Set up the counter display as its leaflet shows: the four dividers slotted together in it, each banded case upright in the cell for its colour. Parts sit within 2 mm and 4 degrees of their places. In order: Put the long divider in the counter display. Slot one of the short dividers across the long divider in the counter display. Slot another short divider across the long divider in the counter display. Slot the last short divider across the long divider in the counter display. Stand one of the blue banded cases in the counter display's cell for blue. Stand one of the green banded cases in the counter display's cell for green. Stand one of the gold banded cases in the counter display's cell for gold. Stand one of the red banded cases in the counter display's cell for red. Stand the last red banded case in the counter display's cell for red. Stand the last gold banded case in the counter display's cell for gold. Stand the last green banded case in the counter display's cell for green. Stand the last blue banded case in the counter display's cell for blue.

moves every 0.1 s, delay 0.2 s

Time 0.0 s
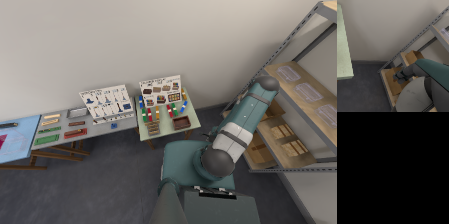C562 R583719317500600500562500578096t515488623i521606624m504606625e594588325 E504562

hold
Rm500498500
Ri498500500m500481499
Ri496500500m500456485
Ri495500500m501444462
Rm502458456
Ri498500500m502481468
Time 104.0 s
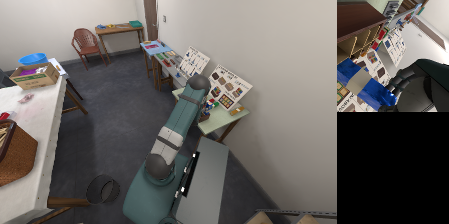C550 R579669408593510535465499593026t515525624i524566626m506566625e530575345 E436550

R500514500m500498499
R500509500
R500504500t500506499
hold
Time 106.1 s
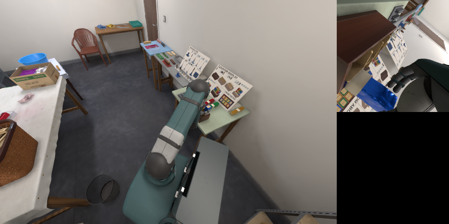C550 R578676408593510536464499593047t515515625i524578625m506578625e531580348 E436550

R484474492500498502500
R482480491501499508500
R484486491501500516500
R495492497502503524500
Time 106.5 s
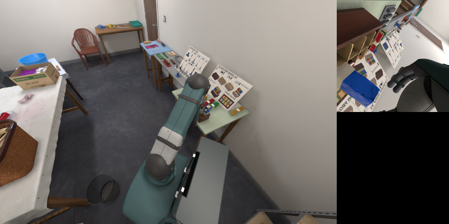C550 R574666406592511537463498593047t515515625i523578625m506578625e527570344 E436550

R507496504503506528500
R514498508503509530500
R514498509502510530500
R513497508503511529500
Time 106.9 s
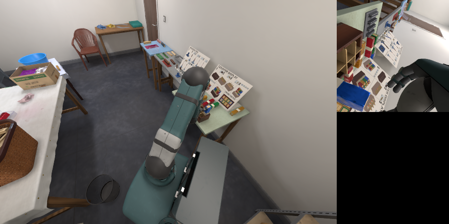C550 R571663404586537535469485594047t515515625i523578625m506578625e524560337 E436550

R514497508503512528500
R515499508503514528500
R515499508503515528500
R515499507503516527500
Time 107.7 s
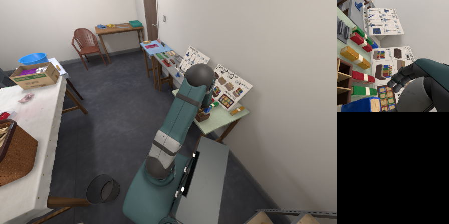C550 R582665410541590515526473593047t515515625i523578625m506578625e525554330 E436550

R516500506502521524500
R516501506502521522500
R516501507502522521500
R515502506501523521500
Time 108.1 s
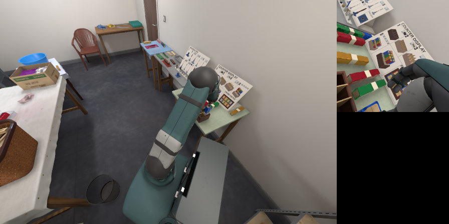C550 R587665413511599510558485580047t515515625i523578625m506578625e528557331 E436550

R515502506501523520500
R515502505500524519500
R515502505500524518500
R514502505499522516500
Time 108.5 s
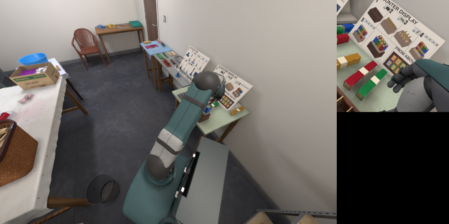C550 R592666416484598513582506557047t515515625i523578625m506578625e533563334 E436550

R512502504499519513500
R509502503499515510500
R506501501499510506500
R503500500500505503500
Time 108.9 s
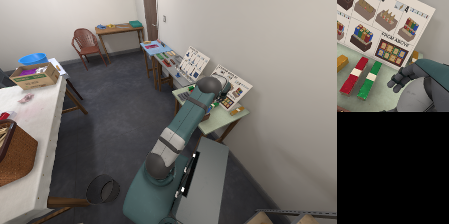C550 R597667418467592520592527529047t515515625i523578625m506578625e538570337 E436550

hold
hold
R499500500 B500500498
B500500489
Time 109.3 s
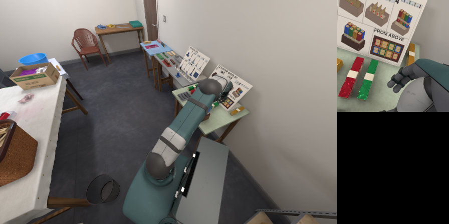C550 R598667419463590523592533519047t515515625i523578625m506578625e539573338 E436550

B500500473
R501500499 B500500455
B500500442
R501500500 B500500436
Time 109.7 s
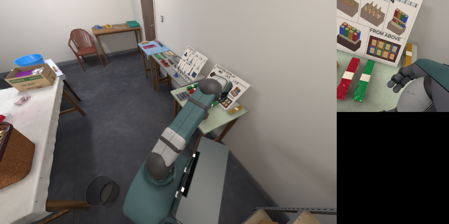C550 R598667419463590523592533520047t515515625i523578625m506578625e540573337 E436550

B500500438
B500500447
B500500463
B500500482
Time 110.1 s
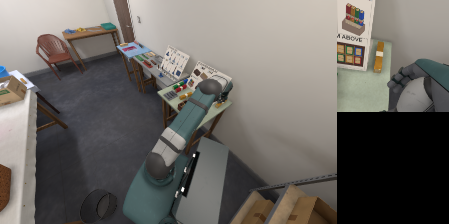C550 R599667419463590523592533520047t515515625i523578625m506578625e539573338 E436550

R499500500 B503500495
R499500500 B507500497
B513500493
B519500488
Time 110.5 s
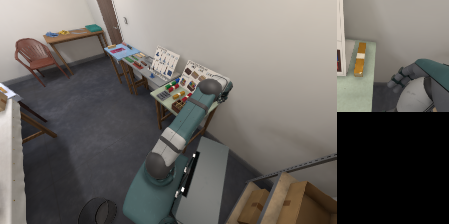C550 R598667419463590523592533520047t515515625i523578625m506578625e539573338 E436550

B525500484
B531500480
B536499476
B541499473
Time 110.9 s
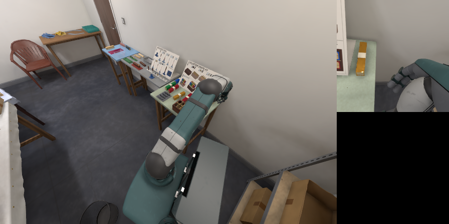C550 R598667419463590523592533520047t515515625i523578625m506578625e538573338 E436550

B546499471
B551499469
B555498465
B559498462
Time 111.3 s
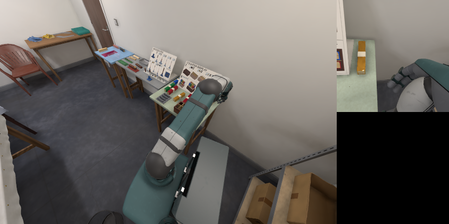C550 R598667419463590523592533520047t515515625i523578625m506578625e538573338 E436550

R501500499 B563498461
B567497459
B569497456
B572497456
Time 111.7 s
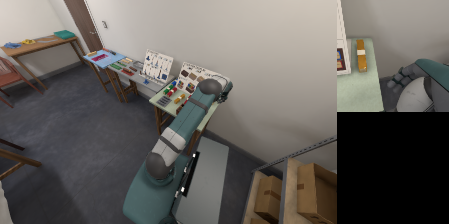C550 R598667419463590523592533520047t515515625i523578625m506578625e539573338 E436550

B574497456
B576497453
B577496452
R501500500 B578496452
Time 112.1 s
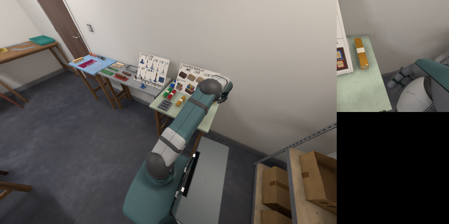C550 R598667419463590523592533520047t515515625i523578625m506578625e539573338 E436550

B578496453
B577497453
B577496453
B576496453
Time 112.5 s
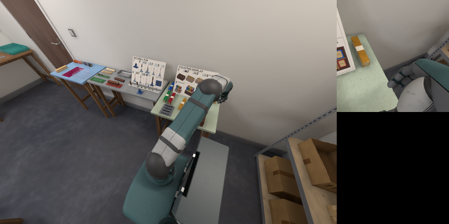C550 R599667419463590523592533520047t515515625i523578625m506578625e539573338 E436550

B575496454
B572497457
B570497458
B568497459
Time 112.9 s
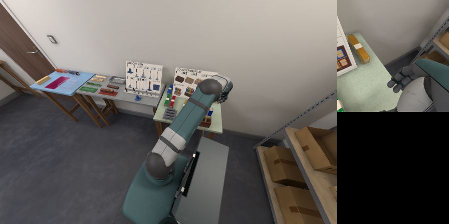C550 R599667419463590523592533520047t515515625i523578625m506578625e537573339 E436550

R500500500 B565497460
B561497463
B556498465
B552498469
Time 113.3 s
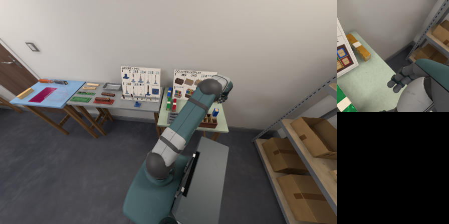C550 R599667419463590523592533520047t515515625i523578625m506578625e539573338 E436550

B548498471
B543498474
R500500500 B538499478
B533499482
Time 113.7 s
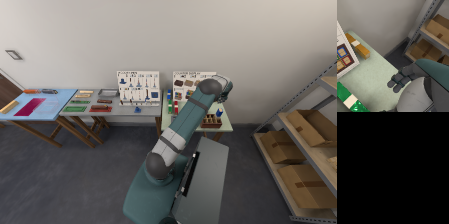C550 R599667419463590523592533520047t515515625i523578625m506578625e538573338 E436550

B527499484
R500500500 B521499487
R500500500 B516499491
B510499494
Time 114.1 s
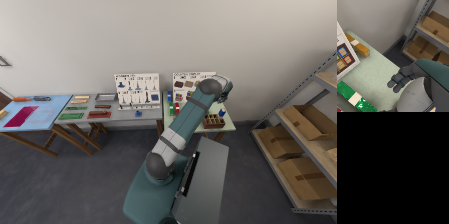C550 R599667419463590523593533520047t515515625i523578625m506578625e539573337 E436550

hold
hold
hold
hold
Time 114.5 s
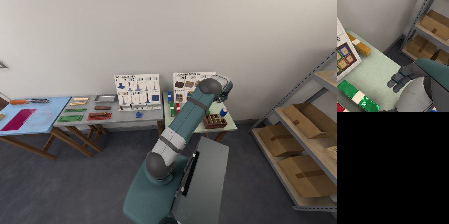C550 R598667419463590523592533520047t515515625i523578625m506578625e539573337 E436550

hold
hold
hold
hold
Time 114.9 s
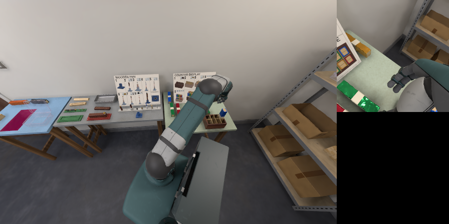C550 R598667419463590523592533520047t515515625i523578625m506578625e539573338 E436550

hold
R499511500 B500500500
R498524500
R497537501
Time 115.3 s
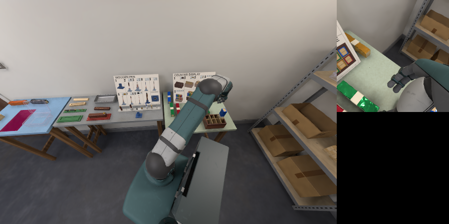C550 R598667419463590523592533520047t515515625i523578625m506578625e539573338 E436550

R497543502500499500500
R496544501
R497539501
R497530501
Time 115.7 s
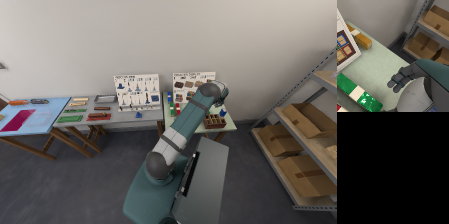C550 R597683419463590522592533520047t515515625i523578625m506578625e541579341 E436550

R498521500
R499510500
hold
hold
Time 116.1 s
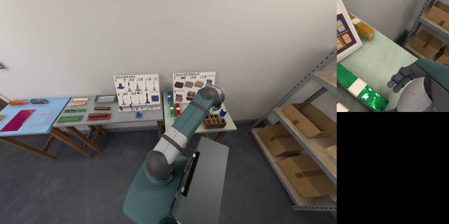C550 R596694420463590522592533521047t515515625i523578625m506578625e543587343 E436550

hold
R499509501
R497519502
R495524503
R496523503
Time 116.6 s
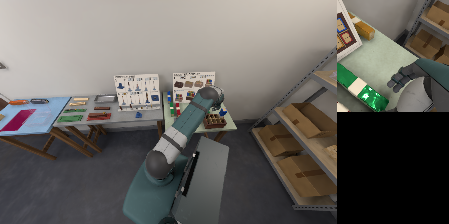C550 R596697420463590522592533521047t515515625i523578625m506578625e543590345 E436550

R497519502500499500500
R497515501
R498509500
hold
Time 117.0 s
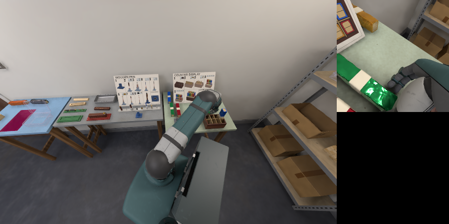C550 R594706421462590522592533521047t515515625i523578625m506578625e543596346 E436550

hold
hold
Rt500507500i500495500m500495500
hold
Rt500507500i500495500m500495500
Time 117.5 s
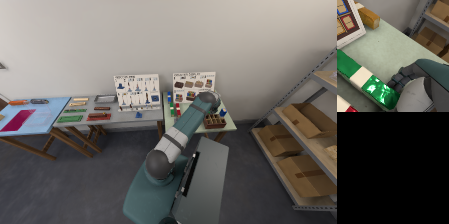C550 R594707421462590522592533522047t515515625i523577625m506577625e543596346 E436550

Rt500506500i500495500m500495500
Rt500505500i500495500m500495500
Rt500505500i500495500m500495500
Rt500504499i500498500m500499500
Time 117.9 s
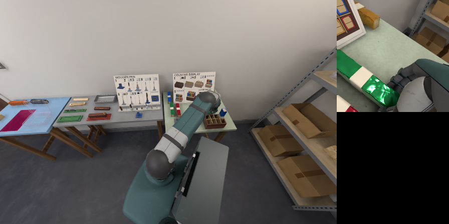C550 R594707421462590522592533522032t515523625i523571626m506571625e543596346 E436550

Rt501511497i500496498m500497498
Rt501517495i499493498m500494497
Rt501517495i499492498m500492497
R500498501t501515496i499491498
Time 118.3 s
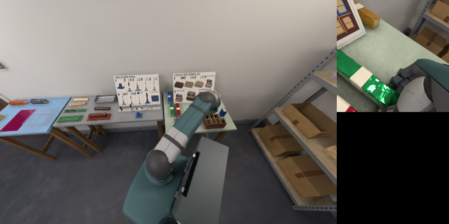C550 R594707421462590522592533522030t515525625i524570626m506570625e543596346 E436550

R500490501i499490498m499491498
R500480500
R498467500
R494457501500497499500
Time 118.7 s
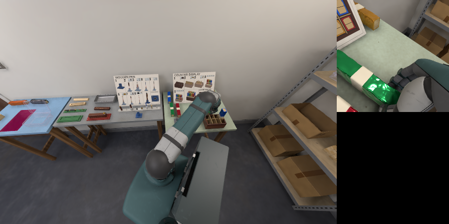C550 R594705421462590522592533522027t515527624i524569625m506569625e543593346 E436550

R480453504500489495500
R464456507501480491500
R451460509500475489500
R446464510500472488500
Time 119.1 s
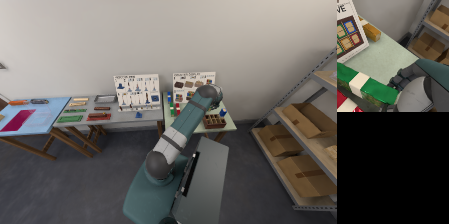C550 R591690422464591520591530527026t515527624i524568625m506569625e539582344 E436550

R445466511500471487500
R444467511500471487500
R444467511501472486500
R444467510501472486500
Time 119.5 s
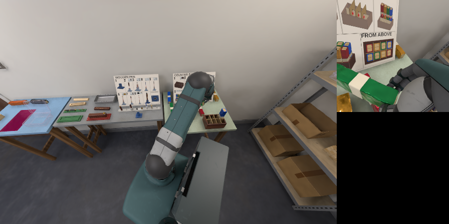C550 R571675425475596509578515561026t515527624i524568625m506569625e527566341 E436550

R444468510501472486500
R443468510501472485500
R443469509502472485500
R444472507503473485500
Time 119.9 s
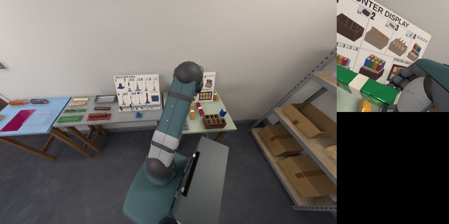C550 R549661428494600504549500587026t515527624i524568625m506569625e514554336 E436550

R445478503503474485500
R446485499503474484500
R448492494504475484500
R449498490505475484500
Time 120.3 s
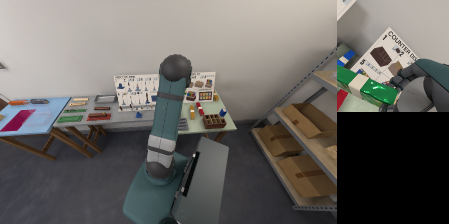C550 R528650431514599509510490599026t515527624i524568625m506569625e503546330 E436550

R451503488505476483500
R452506486505476483500
R452507485506477483500
R452507484507477483500t500514496i499493498m500492497
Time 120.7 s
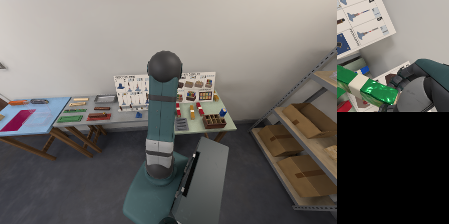C550 R509648427533591524472486595026t515527624i524568625m506568625e496542325 E436550

R452507484507477483500
R453507485508477483500
R453508485509478483500
R454508484509478483500
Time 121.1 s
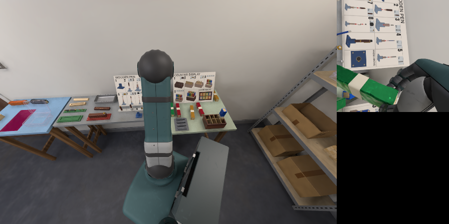C550 R488650421544576548435490576026t515527624i523568625m506568625e488541322 E436550

R458507485509480484500
R463507487509483486500
R472506490507487490500
R480504493505491493500
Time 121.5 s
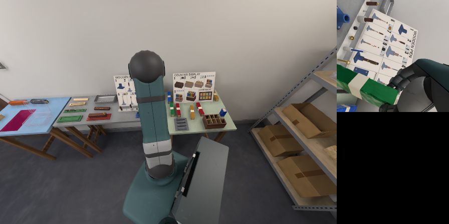C550 R472652416543560568416498555026t515527624i523568625m506568625e483542323 E436550

R489501497
hold
hold
hold
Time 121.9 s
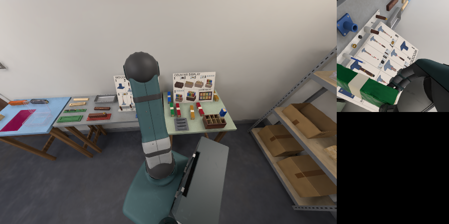C550 R464654414539549577410504543026t515527624i523568625m506568625e480544325 E436550

B497500504
B489500514
B477499530
R501499498 B465499544
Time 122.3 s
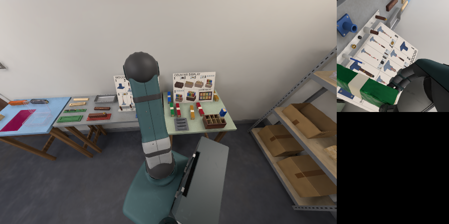C550 R464654414539550577410504543026t515527624i523568625m506568625e480544324 E436550

R501499498500499500500 B456498556
R500499499 B449497565
B444496572
B442496572
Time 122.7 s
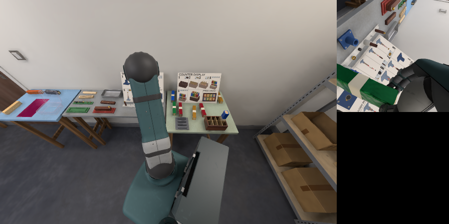C550 R463654414539550577410504543025t515527624i523568625m506568625e480543325 E436550

B444497571
B449497565
B457498557
R499501500500500500500 B466498545
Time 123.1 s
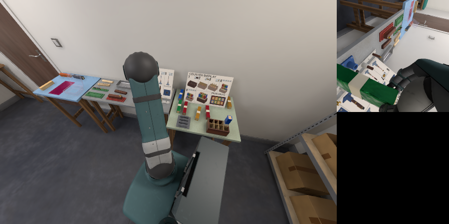C550 R463653414539550578410504543025t515527624i523568625m506568625e479543325 E436550

B477499529
R500501501 B489499513
B495500502
B492500501
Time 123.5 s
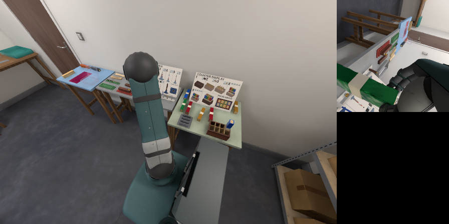C550 R463654414539550578410504543025t515527624i523568625m506568625e479543326 E436550

B484500501
R503498499 B476500501
B469500499
B462500499
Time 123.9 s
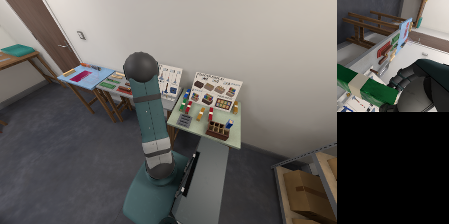C550 R464654414539550577410505543025t515527624i523568625m506568625e481543325 E436550

B456500499
B450500499
B444500499
B439500500
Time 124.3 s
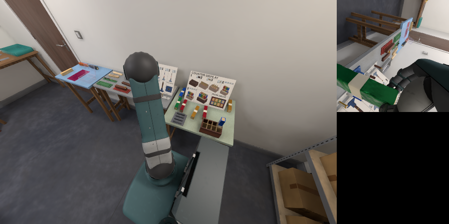C550 R464654414539550577410505543025t515527624i523568625m506568625e480543325 E436550

B435500500
B432500500
Rt500513496m500492496 B429500500
B427500501
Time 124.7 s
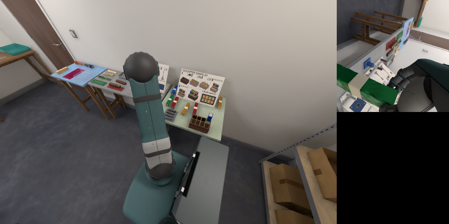C550 R464654414539550577410505543025t515527624i523568625m506568625e480543325 E436550

B425500501
B424500501
B424500500
B425500500
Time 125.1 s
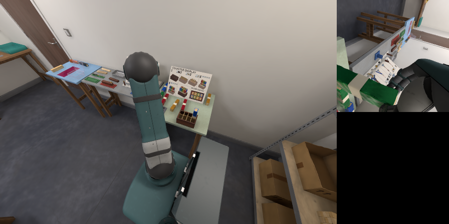C550 R464654414539550577410505543026t515527624i523567625m506568624e480543325 E436550

B426500500
B429500500
B432500500
B435500501
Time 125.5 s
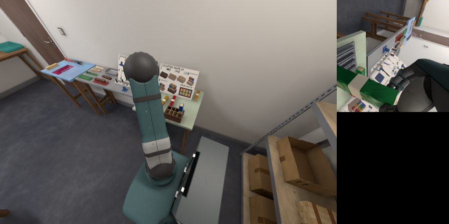C550 R463654414539550577410504543026t515527624i523567625m506568624e479543325 E436550

B439500501
B445500500
B450500500
B456500500
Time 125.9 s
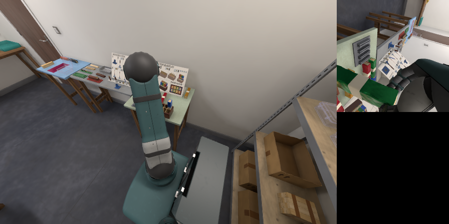C550 R463654414539550577410504543026t515527624i523567625m506568624e479543325 E436550

B463500500
B470500500
B476500500
B483500500
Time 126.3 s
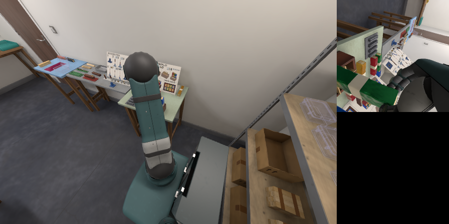C550 R463654414539550578410504543026t515527624i523567625m506568624e479543326 E436550

B491500501
hold
hold
hold
